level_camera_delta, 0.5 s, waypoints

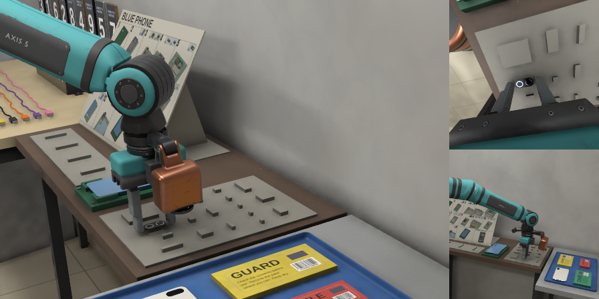R -141 480 1013, 0 100 0, 88 0 48, 45. Camera 504, -2 34 94, 100 6 0

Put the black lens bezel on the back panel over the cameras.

R500501500500500499489
